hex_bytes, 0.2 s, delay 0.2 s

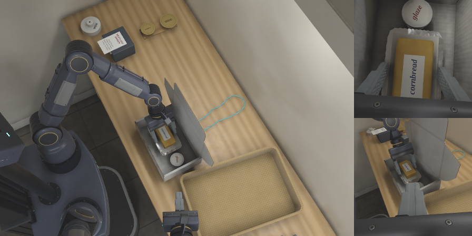R 36 1270 215, -4 45 89, 100 0 5, 0. L -15 1512 514, 21 89 -41, -88 0 -47, 78. Base. Camera 1571, 2 93 36, 100 -2 0

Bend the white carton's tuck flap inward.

89085388A7CD81A878FFB8547FE7507F87FF7FE4A2800800800
